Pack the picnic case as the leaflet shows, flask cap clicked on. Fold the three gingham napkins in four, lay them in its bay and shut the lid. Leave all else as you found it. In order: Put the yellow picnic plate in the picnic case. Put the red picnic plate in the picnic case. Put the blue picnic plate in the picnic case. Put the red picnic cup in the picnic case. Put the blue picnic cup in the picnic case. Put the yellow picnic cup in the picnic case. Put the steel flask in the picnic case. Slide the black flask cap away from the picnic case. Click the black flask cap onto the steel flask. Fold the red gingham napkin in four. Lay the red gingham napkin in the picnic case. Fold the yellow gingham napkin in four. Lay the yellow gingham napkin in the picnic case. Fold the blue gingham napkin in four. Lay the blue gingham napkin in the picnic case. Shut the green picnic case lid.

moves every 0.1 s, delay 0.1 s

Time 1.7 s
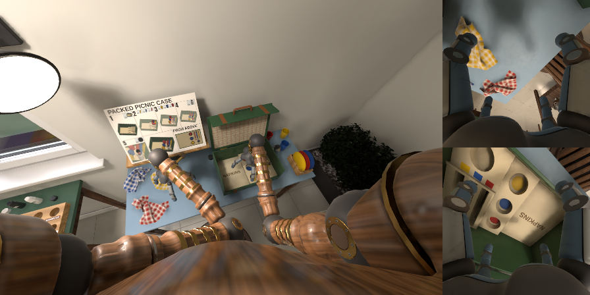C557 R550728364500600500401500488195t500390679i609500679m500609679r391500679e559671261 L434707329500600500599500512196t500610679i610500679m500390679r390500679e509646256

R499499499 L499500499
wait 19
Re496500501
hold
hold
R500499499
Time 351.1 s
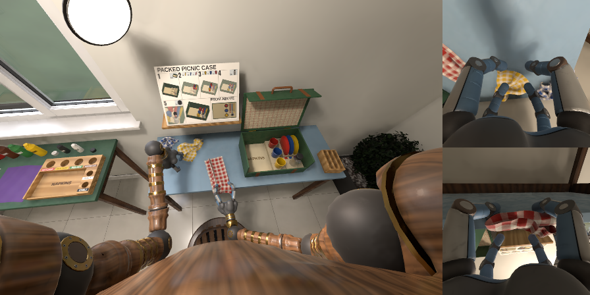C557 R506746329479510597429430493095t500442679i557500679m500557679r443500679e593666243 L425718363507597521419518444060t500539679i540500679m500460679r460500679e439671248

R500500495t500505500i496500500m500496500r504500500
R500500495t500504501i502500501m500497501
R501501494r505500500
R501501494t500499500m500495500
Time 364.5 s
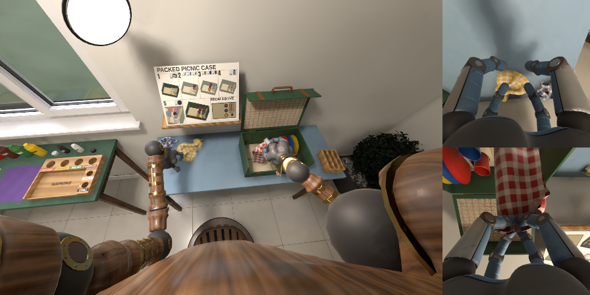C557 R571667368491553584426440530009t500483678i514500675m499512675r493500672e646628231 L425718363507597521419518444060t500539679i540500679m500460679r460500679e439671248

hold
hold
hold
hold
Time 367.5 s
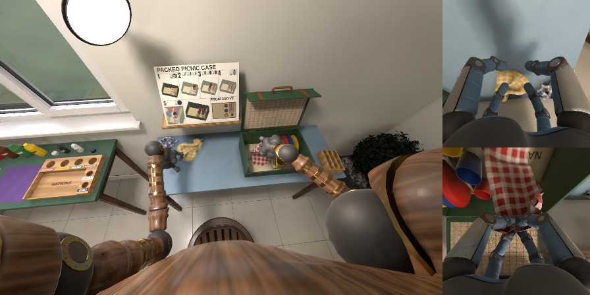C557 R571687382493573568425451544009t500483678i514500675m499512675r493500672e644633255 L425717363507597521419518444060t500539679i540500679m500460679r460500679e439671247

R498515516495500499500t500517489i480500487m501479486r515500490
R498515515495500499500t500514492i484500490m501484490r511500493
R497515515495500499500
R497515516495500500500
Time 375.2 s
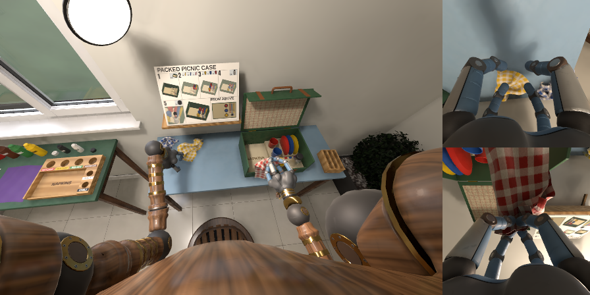C557 R572671342490521597428431507008t500484678i513499676m499513676r493501673e598630175 L425718363507597521419518444060t500539679i540500679m500460679r460500679e439671248

hold
hold
hold
hold
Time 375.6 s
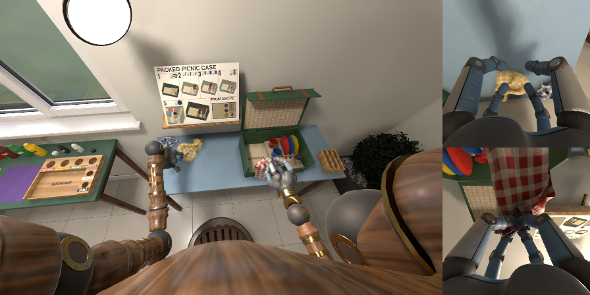C557 R572671342490521597428431507008t500484678i513499676m499513676r493501673e598630175 L425718363507597521419518444060t500539679i540500679m500460679r460500679e439671248

hold
hold
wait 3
R499500501499500500500
R499501504498500500500
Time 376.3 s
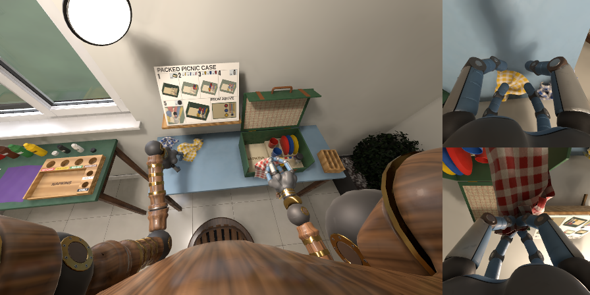C557 R572671342490521597428431508008t500484678i513499676m499513676r493501673e598630175 L425718363507597521419518444060t500539679i540500679m500460679r460500679e439671248

R500503508497500500500
R499504510496500499500
R498505513495500499500
R498506515494500499500
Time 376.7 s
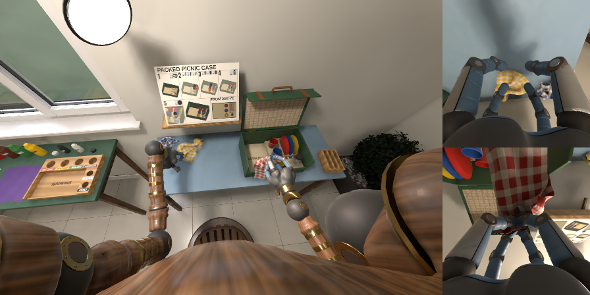C557 R572672346490526596428432511008t500484678i513499676m499513676r493501673e610630182 L425718363507597521419518444060t500539679i540500679m500460679r460500679e439671248

R497508518493500499500t500514492i484501490m501482489r513499493
R497508519492501499500t500517489i480501486m501478485r517499489e538503546
R497508519491501499500t500520487i476501483m501474482r520499486
R497509519491500499500t500523484i472501479m501470478r524499482
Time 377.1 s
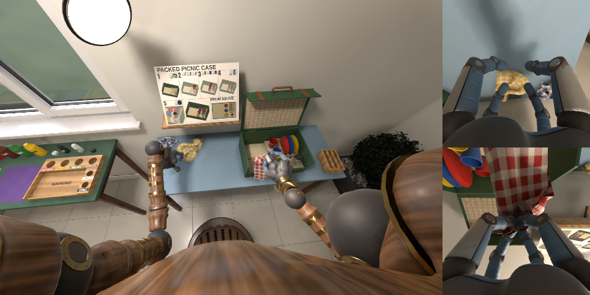C557 R571676354490535593427434518008t500484678i513499676m499512676r493501673e627631199 L425718363507597521419518444060t500539679i540500679m500460679r460500679e439671248

R497509518491500499500t500526482i469501475m501467474r528499478
R497509517491500499500t500528480i466501472m501464471r531499475
R497509517491500499500
R496509518492500498500t500523484i472501478m501470477r525499481
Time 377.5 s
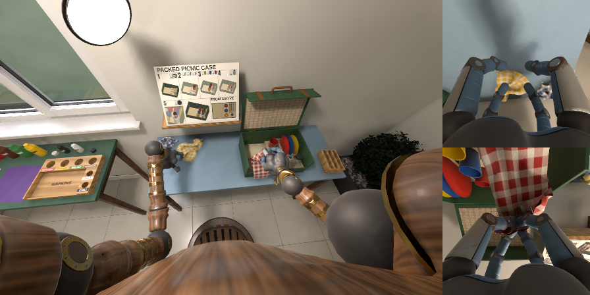C557 R570681362491548587426438526007t500485678i512499675m499512676r493501673e638632218 L425718363507597521419518444060t500539679i540500679m500460679r460500679e439671248

R497510519492501498500t500522485i473501480m501471479r524499483
R497510519491501499500t500520487i476501483m501475482r520499486e508502542
R496510519491500499500t500517490i480501487m501478486r517499490e507500543
R497512520492500499500t500520487i476501483m501474482r520499486e504502540
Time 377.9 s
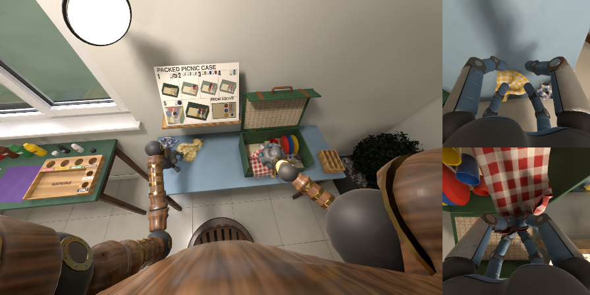C557 R569687372492561579426444536008t500485678i513499675m499512676r493501673e642634236 L425718363507597521419518444060t500539679i540500679m500460679r460500679e439671248

R497512520492500499500t500517489i480501486m501478485r517499489
R497511520492500499500t500516490i481501487m501479486r516499490
R497511520492500499500t500517489i480501486m501478485r517499489
R497512519492500499500t500514492i484501490m501482489r513499493
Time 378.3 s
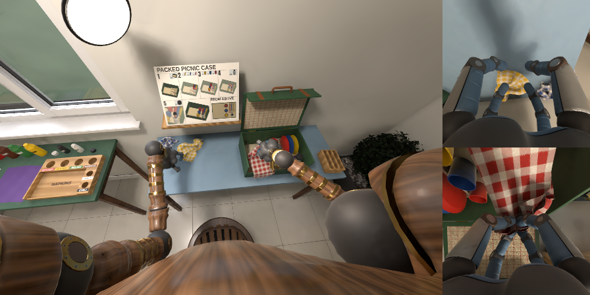C557 R568694381493570571425449542008t500485678i513499676m499512676r493501673e643634253 L425717363507597521419518444060t500539679i540500679m500460679r460500679e439671247

R496512519493500499500t500517489i480501486m501478485r517499489
R496512520493500499500t500514492i484501490m501482489r513499492
R497512520494500499500e488507527
R497512519495500499500t500517489i480501486m501478485r517499489e482514519
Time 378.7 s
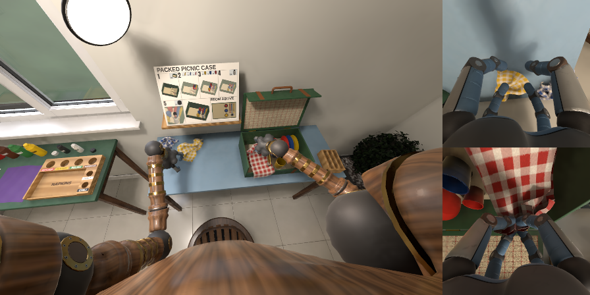C557 R567699389493577563424455547008t500485678i513499676m499512676r493501673e641635267 L425717363507597521419518444060t500539679i540500679m500460679r460500679e439671247

R497513518495500499500t500521487i475501483m501473481r521499485e483511520
R497512518495500499500t500518489i479501486m501477485r517499489e487505525
R498511517495500499500t500514492i484501490m501482489r513499492e484508521
R498510515495501499500i485501490m501483489r512499493e480513514
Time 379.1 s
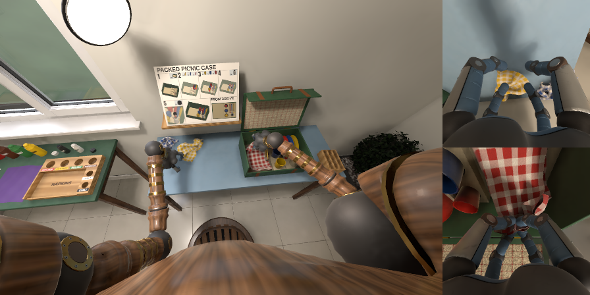C557 R566706399494583555423461551008t500485678i513499676m499512676r493501673e635639277 L425717363507597521419518444060t500539679i540500679m500460679r460500679e439671247

R497508512497501500500t500513492i486501491m501483490r511499493e484509512
R498506509498500500500e491503513
R499504507498500499500i485501491
R499502505
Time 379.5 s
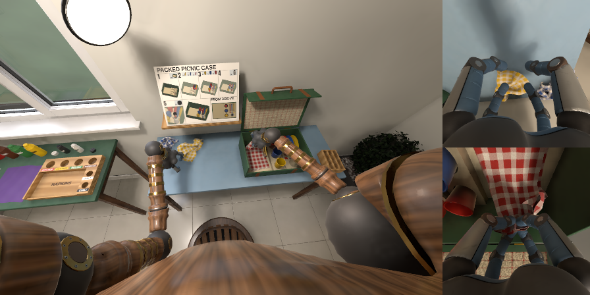C557 R566710404495586550424464554008t500485678i513499676m499513677r493501673e629642282 L425718363507597521419518444060t500539679i540500679m500460679r460500679e439671247

hold
hold
hold
hold
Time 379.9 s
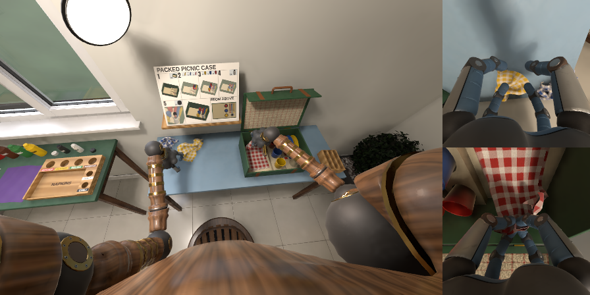C557 R566711405495587550424465554008t500485678i513499676m499513677r493501673e628642284 L425718362507597521419518444060t500539679i540500679m500460679r460500679e439671247

hold
hold
hold
R499499499
